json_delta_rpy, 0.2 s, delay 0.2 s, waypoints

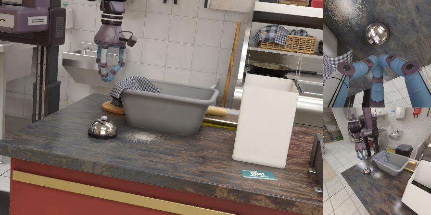R 465 689 1100, 0 0 -100, 50 -87 0, 0, tips 0 -6 147, 8 4 147, -6 5 148. Camera 1630 1087 1335, -95 -19 -25, -22 97 11

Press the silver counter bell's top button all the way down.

{"arm": {"position": {"x": 0.0, "y": 0.1, "z": -37.9}, "rotation": {"roll": 0.4, "pitch": 0.1, "yaw": 0.5}, "thumb": {"thumb_x": 0.0, "thumb_y": 4.4, "thumb_z": -2.7}, "index": {"index_x": -4.7, "index_y": -2.9, "index_z": -2.6}, "middle": {"middle_x": 6.0, "middle_y": -4.0, "middle_z": -4.0}}}
